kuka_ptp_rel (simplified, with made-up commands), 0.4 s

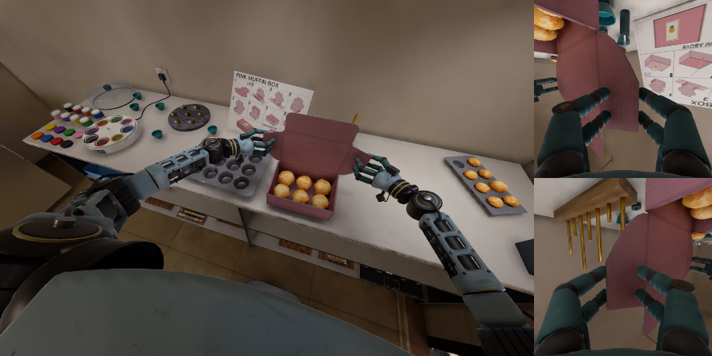R joints 21 39 -31 83 -66 23 17, 624 -178 194, 73 64 -23, -66 75 0, 35, tips 18 -26 131, 19 26 131, -19 25 131, -19 -25 131. L joints 30 47 -48 81 -38 19 -2, 626 183 197, 72 -66 -22, 68 73 0, 34, tips 19 25 131, 19 -25 131, -19 -25 131, -19 25 131. Torso joints 884. Base. Head 18 55. Camera 122 22 693, 54 18 -82, 31 -95 0

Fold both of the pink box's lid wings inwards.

R: PTP_REL {A1 -0.10, A2 0.10, A3 0.01, A4 0.19, A5 0.00, A6 -0.08, A7 0.05}
R: GRIP(18.7)
R: SET_thumb({thumb_x 0.0, thumb_y 6.4, thumb_z 0.1})
R: SET_index({index_x 0.0, index_y -6.2, index_z 0.0})
R: SET_middle({middle_x 0.0, middle_y -5.0, middle_z -0.1})
R: SET_ring({ring_x 0.0, ring_y 6.3, ring_z 0.0})
L: PTP_REL {A1 -0.09, A2 0.11, A3 0.03, A4 0.19, A5 0.02, A6 -0.08, A7 0.00}
L: GRIP(15.5)
L: SET_thumb({thumb_x 0.0, thumb_y -8.0, thumb_z 0.0})
L: SET_index({index_x 0.0, index_y 6.3, index_z 0.0})
L: SET_middle({middle_x 0.0, middle_y 6.2, middle_z 0.0})
L: SET_ring({ring_x 0.0, ring_y -6.3, ring_z 0.0})
